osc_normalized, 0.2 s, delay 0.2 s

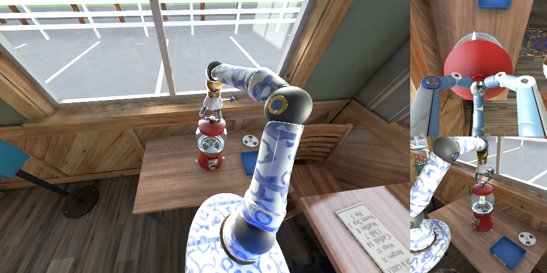R 556 38 397, -1 1 -100, -89 46 1, 24, tips 0 -20 131, 18 10 132, -17 10 132. Base. Head -7 49. Camera 18 141 883, 66 -8 -75, -12 -99 0

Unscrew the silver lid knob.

[0.000, 0.000, 0.000, 0.008, 0.000, 0.003, 0.87, 0.000, 0.000, 0.000, 0.000, 0.000, 0.000, 0.000, 0.000, 0.000, 0.000, 0.000, 0.000, 0.000, 0.000]
